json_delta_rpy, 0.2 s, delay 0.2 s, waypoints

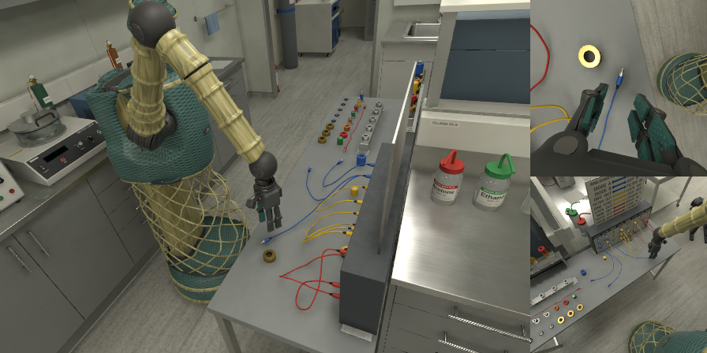R 608 -416 85, -2 -2 -100, -73 69 0, 45. Camera 915 -1163 875, -30 74 -60, 95 28 -12

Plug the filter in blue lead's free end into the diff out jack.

{"arm": {"position": {"x": 4.4, "y": -4.0, "z": -48.7}, "rotation": {"roll": 0.0, "pitch": 0.1, "yaw": 0.1}, "grip": 0.20}}
